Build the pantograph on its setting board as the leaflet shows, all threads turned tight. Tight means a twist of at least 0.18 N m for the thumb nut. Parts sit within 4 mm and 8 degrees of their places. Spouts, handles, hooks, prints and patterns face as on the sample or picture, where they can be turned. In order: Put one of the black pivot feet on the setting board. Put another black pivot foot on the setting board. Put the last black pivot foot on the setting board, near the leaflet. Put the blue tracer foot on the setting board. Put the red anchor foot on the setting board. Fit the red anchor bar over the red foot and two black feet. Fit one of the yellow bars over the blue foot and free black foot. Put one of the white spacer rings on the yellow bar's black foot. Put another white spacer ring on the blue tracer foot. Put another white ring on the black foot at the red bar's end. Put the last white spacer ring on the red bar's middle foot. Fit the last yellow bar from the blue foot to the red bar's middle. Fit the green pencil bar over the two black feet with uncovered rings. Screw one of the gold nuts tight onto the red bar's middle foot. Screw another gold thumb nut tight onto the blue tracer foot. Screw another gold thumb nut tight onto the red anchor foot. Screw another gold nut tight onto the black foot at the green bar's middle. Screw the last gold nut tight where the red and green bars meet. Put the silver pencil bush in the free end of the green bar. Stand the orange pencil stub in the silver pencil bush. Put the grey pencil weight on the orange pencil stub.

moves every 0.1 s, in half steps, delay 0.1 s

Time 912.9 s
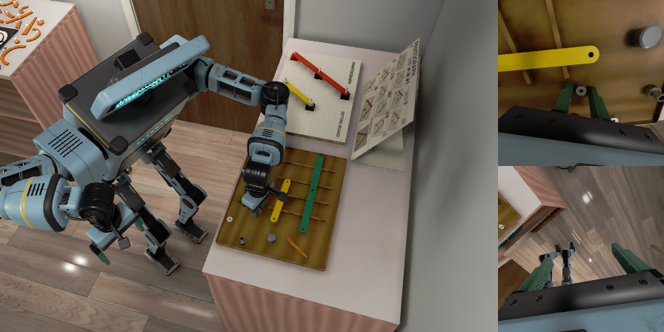C554 R405759375499600501437500422110e328703379 L496814430500600501438501422030e512758505

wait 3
L500500500500500500496
hold
hold
L500474500500500500504
L501446503
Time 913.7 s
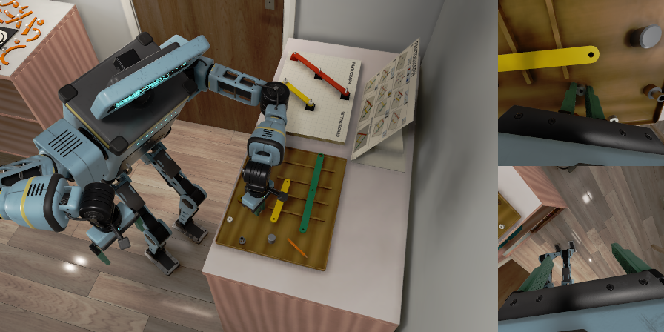C554 R405759375499600501437500422110e328703379 L496814430500600501438501422017e512758505

L513424517
L525420537
L543434558
L552456574
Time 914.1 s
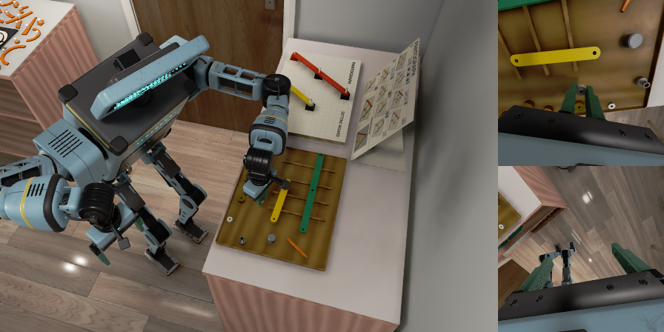C554 R405759375499600501437500422110e328703379 L499799434500600501438501422017e514751509

L558472582
L559486585
L561494585
L563498586e508498590
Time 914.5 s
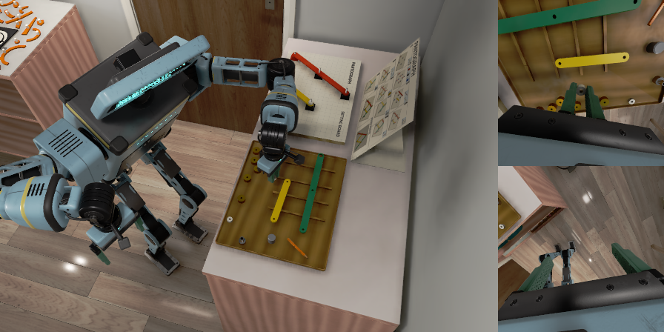C554 R405759375500600501437500422110e328703379 L511792451500600501438500422017e519748527

L561500585e503494588
L561500585
L561500585
L561502585
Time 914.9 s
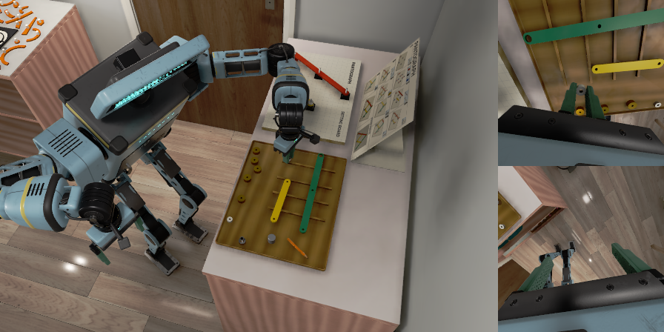C554 R405759375500600501437500422110e328703379 L524792470500600500438500422017e519748546

L561500585
L561500585
L561500585
L563500586
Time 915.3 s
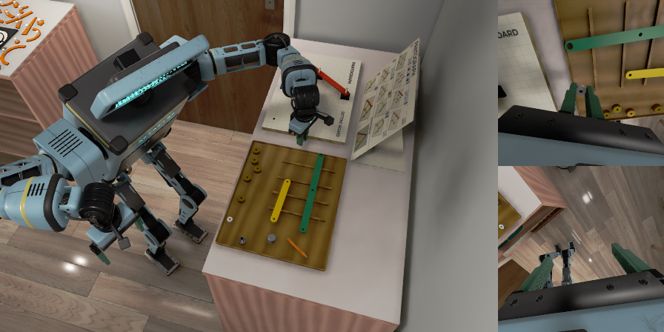C554 R405759375500600501437500422110e328703379 L537792489499600500438500422017e517749562

L560500583
L559500585
L563500586
L561500585e483494536
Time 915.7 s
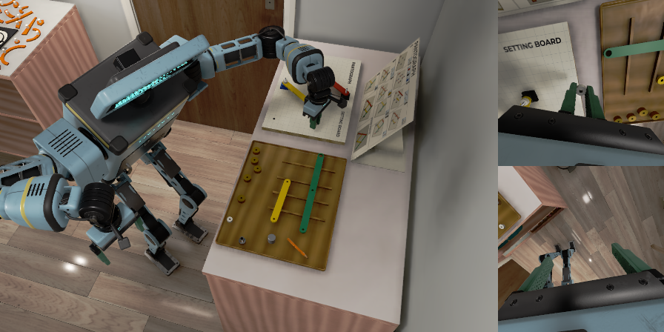C554 R405759375500600501437500422110e328703379 L551792508499600500438500422017e513750573

L561500585e485490531
L561498585
L563500586
L561502585
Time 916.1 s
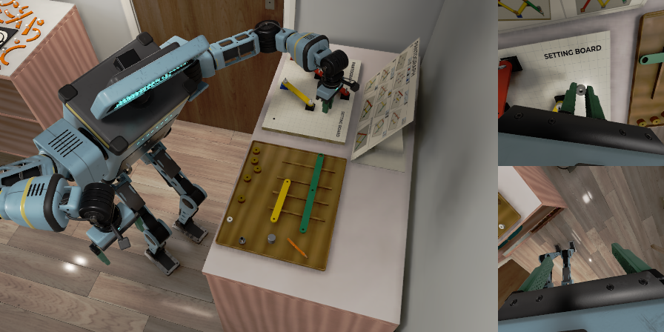C554 R405759375499600501437500422110e328703379 L564792527499600500438499422017e510749580

L561502585
L561504585
L560508583
L556514575
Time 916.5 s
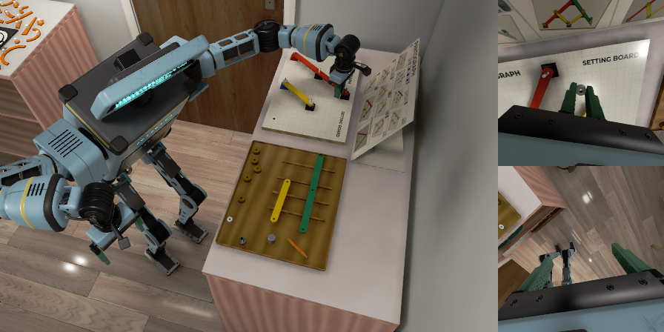C554 R405759375500600501437500422110e328703379 L577792546499600500438499422017e509749580

L541518557
L526518535
L515512516
L507508505
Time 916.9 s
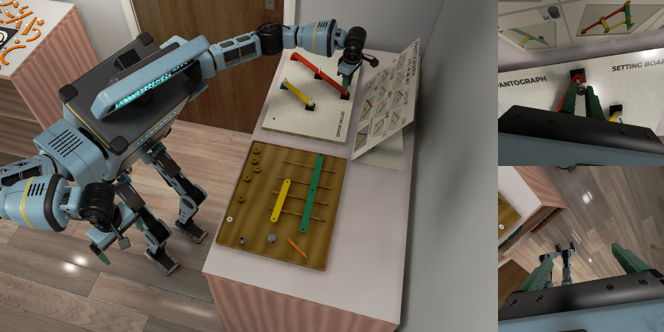C554 R405759375499600501437500422110e328703379 L586796559499600500438499422017e512749576

hold
hold
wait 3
L500502500
L501506498
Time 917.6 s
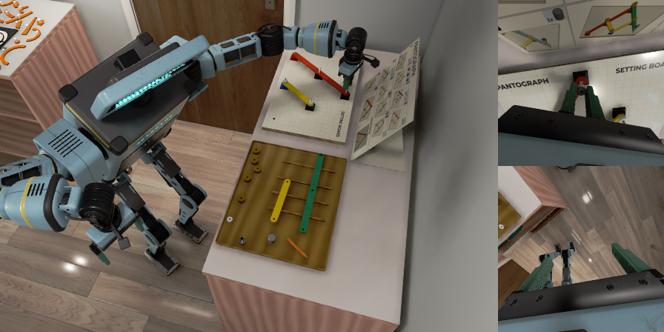C554 R405759375499600501437500422110e328703379 L587797559499600500438500422017e512749575

L501508498
L500512500
L500516500
L500518500
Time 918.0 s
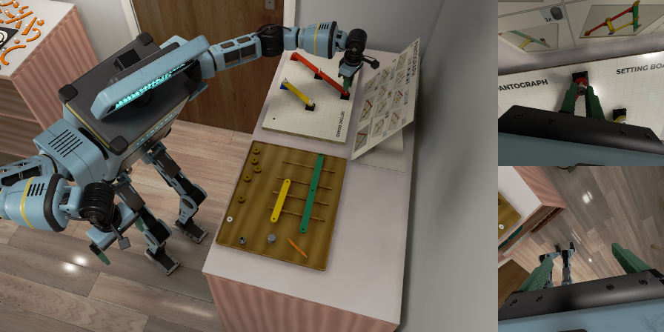C554 R405759375499600501437500422110e328703379 L587799559499600500438500422017e512750575

L500520500
L500520500
L500514500
L500508500
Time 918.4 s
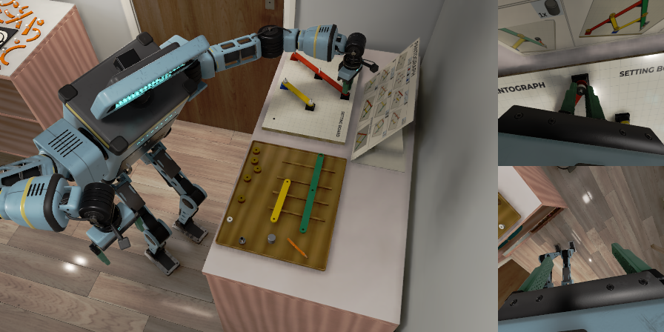C554 R405759375499600501437500422110e328703379 L587803559499600500438500422017e512752575

hold
hold
hold
L500500500500500500510
hold
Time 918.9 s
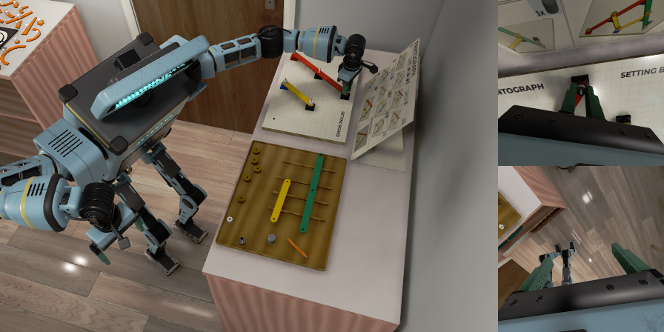C554 R405759375499600501437500422110e328703379 L587804559499600500438500422017e512752575

hold
hold
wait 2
L500472500
L495446496
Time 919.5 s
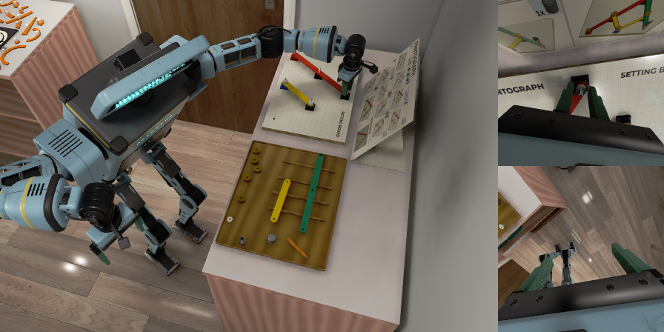C554 R405759375499600501437500422110e328703379 L587804559499600500438500422027e512752575

L478440473500498500500
L458450451500496500500
L443466433500494500500
L434484423500494500500e485494529
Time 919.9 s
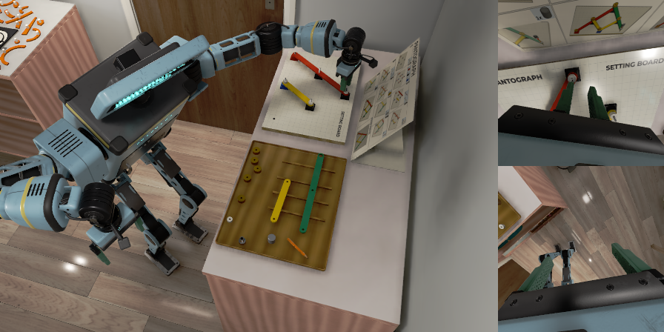C554 R405759375499600501437500422110e328703379 L582792554500600500439500421027e510749578

L432494418499494502500
L430498418499492502500
L430500418499492502500
L430502418499494502500
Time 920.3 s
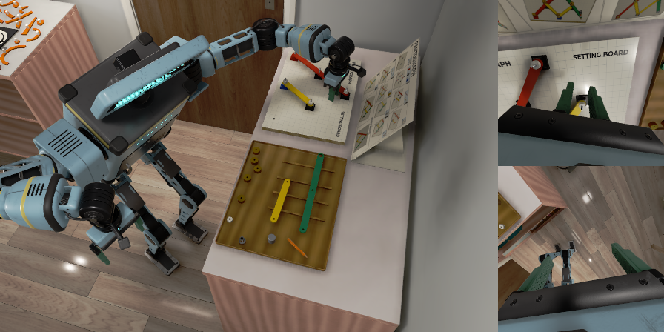C554 R405759375499600501437500422110e328703379 L568790537500600501443501418027e508749582

L430502418499494502500
L432500418499494502500
L430500418499494502500e512496479
L431500420500494500500e515494471
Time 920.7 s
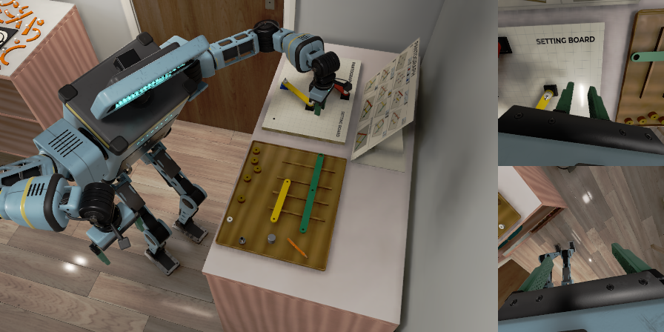C554 R405759375499600501437500422110e328703379 L553790519499600501447500415027e509749580

L432500418500494500500e517496466
L432502418499494502500
L433502419499494502500
L432500418499494502500
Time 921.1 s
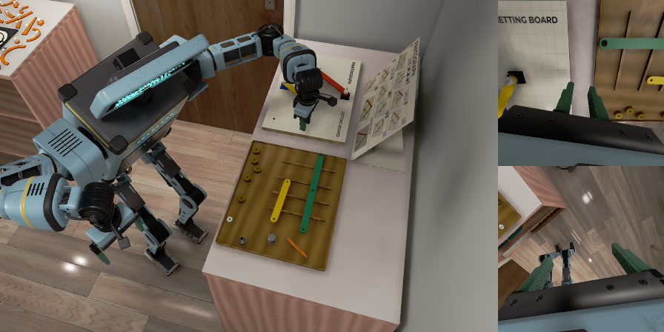C554 R405759375499600500437500422110e328702379 L538790501500600501451501413027e513748572

L431498420498494499500
L431500420498494499500e517490434
L432500418500494500500
L432500418499492502500
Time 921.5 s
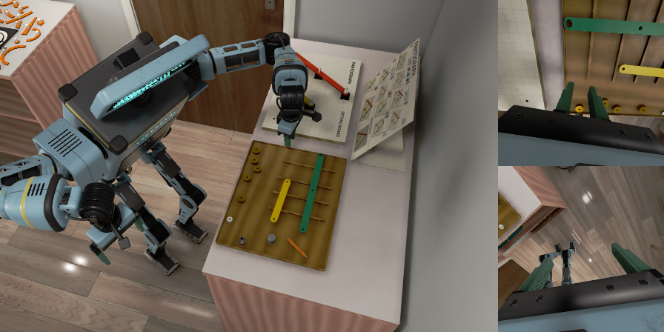C554 R405759375499600501437500422110e328703379 L523790483500600501455501411027e518748558

L432500418499492502500
L433500421500494500500
L429500419500494500500
L431500420500494500500
